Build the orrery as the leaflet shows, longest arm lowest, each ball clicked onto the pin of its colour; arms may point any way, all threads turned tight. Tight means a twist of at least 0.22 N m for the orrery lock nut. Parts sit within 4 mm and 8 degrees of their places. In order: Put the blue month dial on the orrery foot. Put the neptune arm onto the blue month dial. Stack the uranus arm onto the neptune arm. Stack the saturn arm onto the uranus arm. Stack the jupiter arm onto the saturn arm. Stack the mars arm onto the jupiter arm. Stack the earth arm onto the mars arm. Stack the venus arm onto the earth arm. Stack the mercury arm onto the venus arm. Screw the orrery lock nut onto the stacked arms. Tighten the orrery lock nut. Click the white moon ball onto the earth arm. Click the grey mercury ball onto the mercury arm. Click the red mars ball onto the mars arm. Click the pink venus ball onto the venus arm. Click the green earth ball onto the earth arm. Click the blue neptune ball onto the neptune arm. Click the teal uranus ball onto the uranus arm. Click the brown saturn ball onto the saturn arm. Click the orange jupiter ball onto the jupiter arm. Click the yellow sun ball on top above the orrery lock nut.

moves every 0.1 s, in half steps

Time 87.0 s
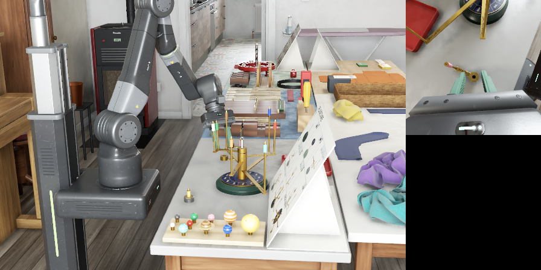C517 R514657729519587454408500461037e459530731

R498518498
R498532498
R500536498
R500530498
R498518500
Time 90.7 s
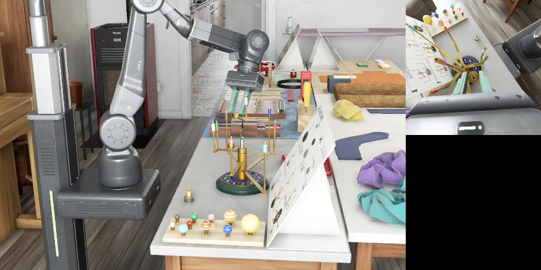C517 R523614678471587460419500558027e455524705

R514524425500534500500
R513532429498530500500
R508536453498520500500
R503534480
R499520496
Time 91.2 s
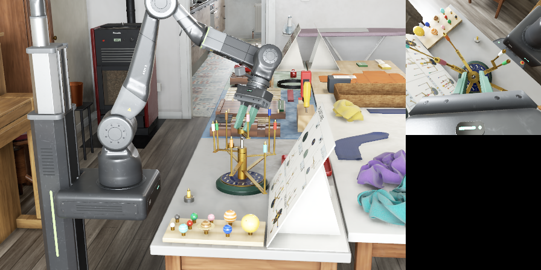C517 R525623666463586466431500573027e467528700

hold
R498498502
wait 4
R498498502
hold
hold
hold
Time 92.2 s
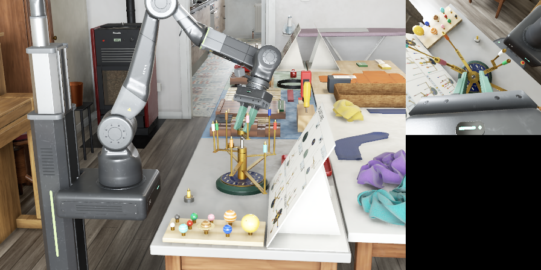C517 R525623666464587465431500572027e467528701

R498510500
R498520500
R498526500
R498528502
R498528502
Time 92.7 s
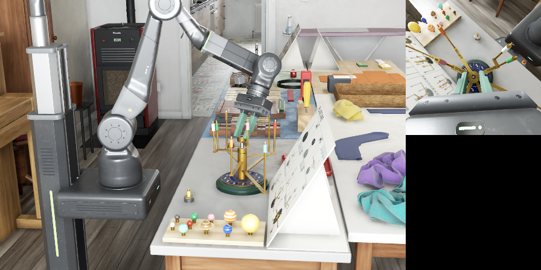C517 R525629666464586465431500572027e470529701

R498526500
R498526500
R498524500
R498514502
hold
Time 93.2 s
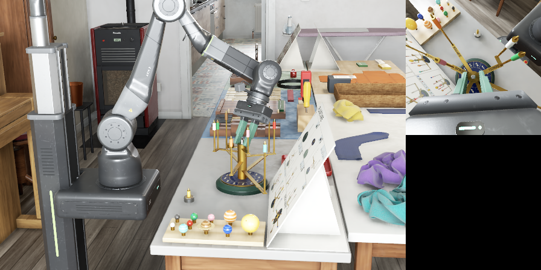C517 R525634666464586465431500572027e473531701

R498502502
R498498500
hold
hold
hold
R498498502500500500513
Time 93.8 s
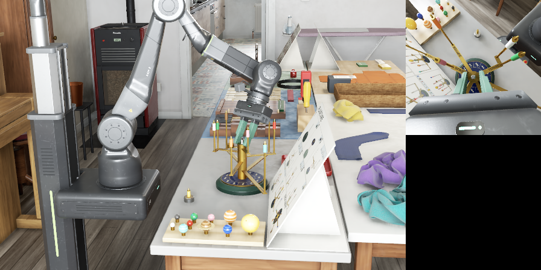C517 R525634666464587465431500572027e473531701

hold
hold
hold
R498498500
hold
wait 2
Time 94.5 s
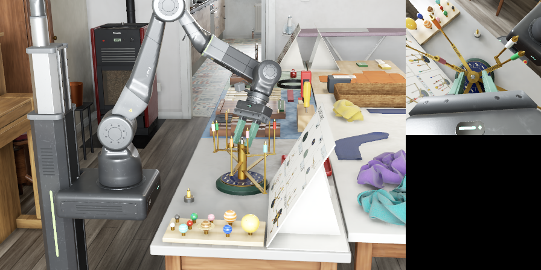C517 R525634666464586465431500572040e473531701

R498478500
R498452502
R497426508
R497410516500498500500
R496408536500490500500
